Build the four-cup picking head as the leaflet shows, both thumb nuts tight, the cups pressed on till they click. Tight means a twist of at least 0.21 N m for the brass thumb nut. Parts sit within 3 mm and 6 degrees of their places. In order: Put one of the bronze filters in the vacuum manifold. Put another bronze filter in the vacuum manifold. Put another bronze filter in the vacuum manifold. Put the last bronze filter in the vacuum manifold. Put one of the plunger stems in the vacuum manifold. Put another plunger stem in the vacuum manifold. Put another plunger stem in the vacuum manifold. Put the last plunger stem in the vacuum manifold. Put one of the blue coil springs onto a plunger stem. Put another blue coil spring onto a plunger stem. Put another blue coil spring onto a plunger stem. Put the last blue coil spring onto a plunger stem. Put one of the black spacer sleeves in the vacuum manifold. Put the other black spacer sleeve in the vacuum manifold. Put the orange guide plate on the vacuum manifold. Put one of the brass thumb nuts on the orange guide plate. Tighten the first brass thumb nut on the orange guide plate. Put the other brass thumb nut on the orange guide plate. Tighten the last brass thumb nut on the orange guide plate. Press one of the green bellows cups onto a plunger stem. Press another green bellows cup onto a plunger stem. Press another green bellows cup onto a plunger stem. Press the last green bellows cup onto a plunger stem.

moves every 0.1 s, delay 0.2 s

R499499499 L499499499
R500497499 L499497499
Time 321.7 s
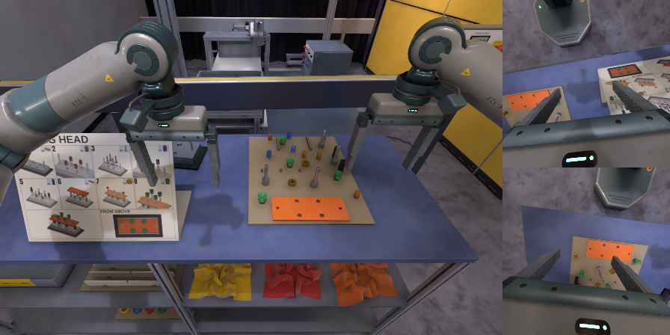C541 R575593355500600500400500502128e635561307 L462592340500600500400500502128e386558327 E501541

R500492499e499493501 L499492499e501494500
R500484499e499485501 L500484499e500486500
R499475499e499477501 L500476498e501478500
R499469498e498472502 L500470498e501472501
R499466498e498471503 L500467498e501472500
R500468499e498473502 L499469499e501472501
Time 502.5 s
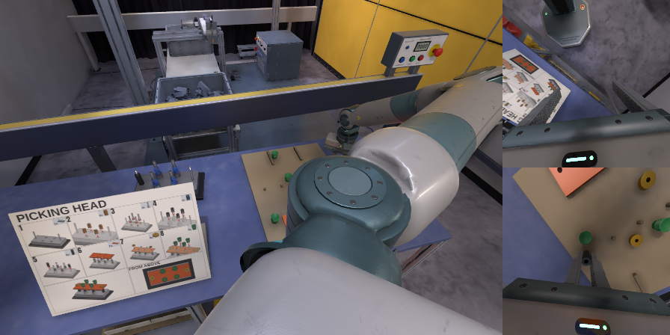C544 R583672415500600500411500546019e607554350 L382591246500600500454500411128e360558172 E438545

R500487499
R497474498500499500500
R492459497500498500500e508486489
R480453497500496500500
R465456496500493500500
R459468496500492500500
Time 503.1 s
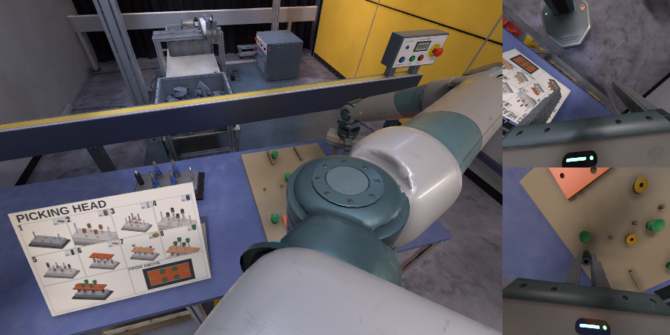C544 R582665414501600500411500546019e609551348 L382591246500600500454500411128e360558172 E438545

R462481496500493500500
R475490497500495501500
R487496498
R496497498500499501500
hold
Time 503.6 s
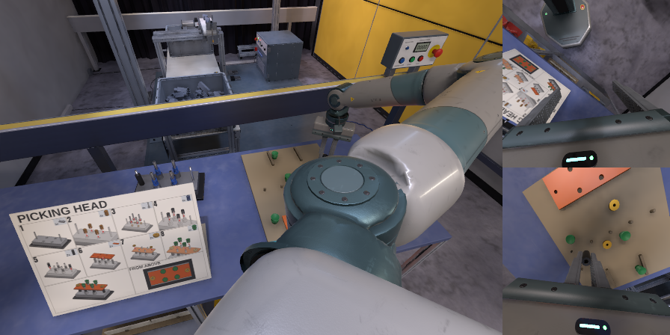C544 R569653414501600500407501538019e608546349 L382592247500600500454500411128e360558172 E438545

hold
hold
R493498498500499500500e498504503
R484497498500497500500
R467494496500494500500
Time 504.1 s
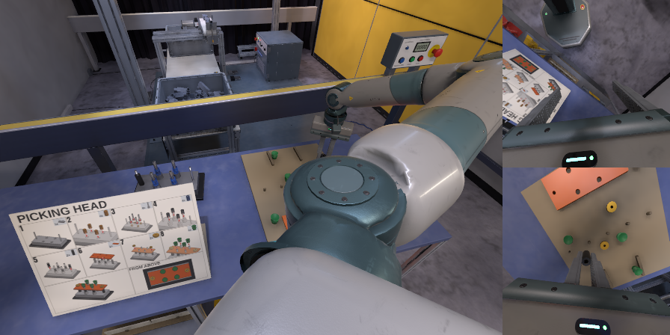C544 R567653413500600500407500536019e608546349 L382591247500600500454500411128e360558172 E438545

R453492495500491500500
R441490494500489500500e480505524
R435489494500488500500
R433489493500488500500
R432489493500487500500
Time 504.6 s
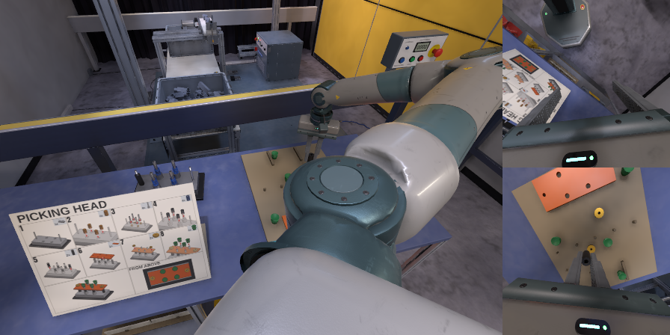C544 R552651412500600500404500528019e603547354 L382591247500600500454500411128e360558172 E438545

R432489493500487501500
R432489493500487501500e464511531
R432489493500487501500
R432489493500487500500
R432488494500487500500
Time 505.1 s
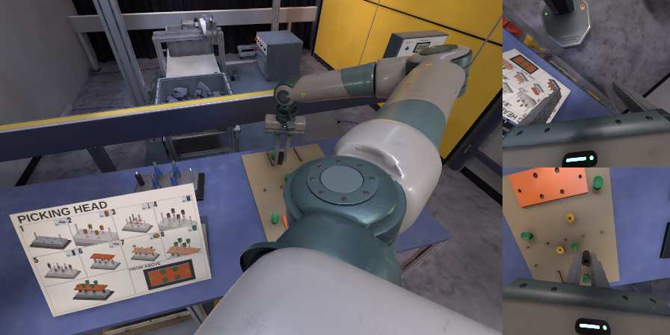C544 R524647410500600500400500509019e591550367 L382592246500600500454500411128e360558172 E438545

R432488493500487500500
R432489493500487501500
R432489493500488501500
R432489493500488501500
R432488493501487500500
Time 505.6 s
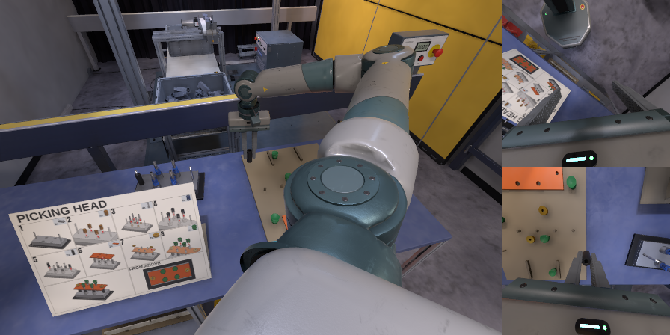C544 R497642408501600500400501492019e572553379 L382591246500600500454500411128e360558172 E438545

R432488493501487500500e438505520
R432489493501487500500e436502517
R432491493500487500500
R434494494500488501500
R444504494501490501500
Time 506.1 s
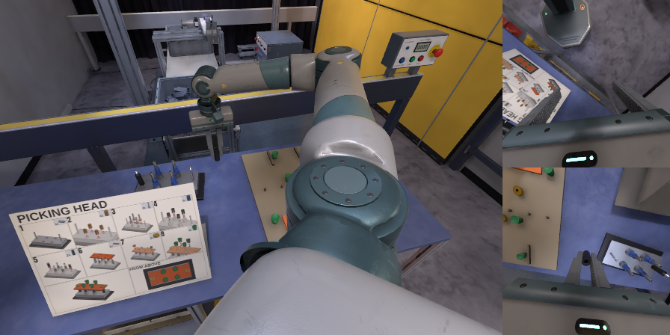C544 R468638405500600500404500473019e548557388 L383591246500600500454500411128e360558172 E438545

R458513496501492501500
R476519496
R489517498
R498511498
hold
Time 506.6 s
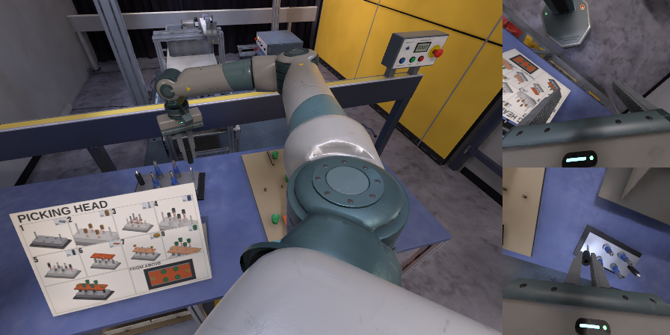C544 R444641404500600500409500458019e527559391 L383591246500600500454500411128e361558172 E438545

hold
hold
hold
hold
hold
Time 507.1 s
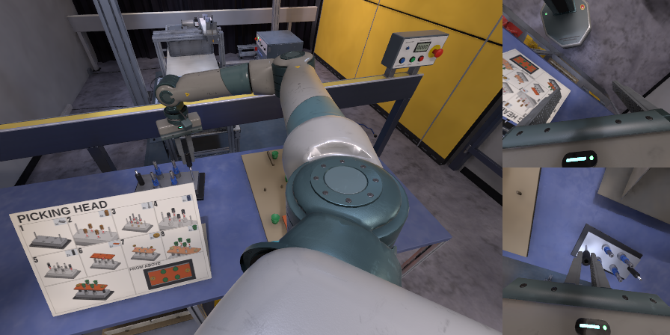C544 R443644403500600500409500458019e526560391 L383591246500600500454500411128e361558172 E438545

R500502499
R500505499
R500507499
R501509499
R501514499
R501522498
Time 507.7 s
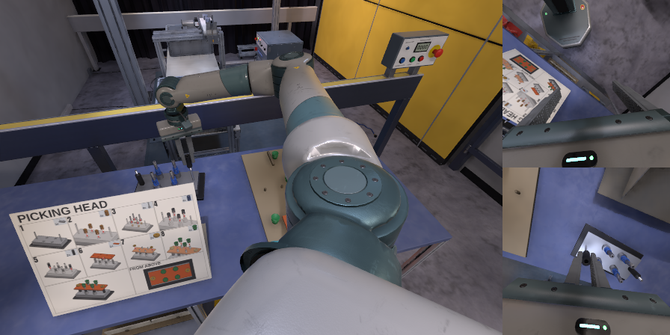C544 R443646404500600500409500458019e526561391 L383591246500600500454500411128e361558172 E438545

R500528498
R501532498
R500531499
R501528499
R500520499
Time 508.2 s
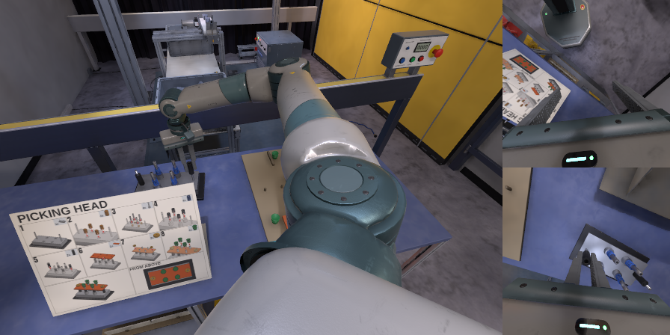C544 R443655404500600500409500458019e524564391 L383591246500600500454500411128e361558172 E438545

R501512499
hold
R501501498
hold
hold
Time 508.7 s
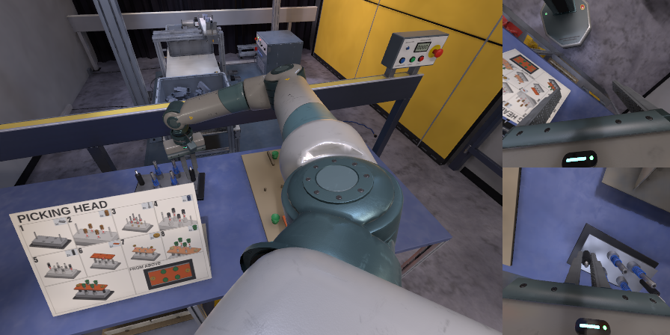C544 R443664404500600500409500458019e523568390 L383591246500600500454500411128e361558172 E438545

R500499499500500500516
hold
hold
hold
R501497498
R501491498
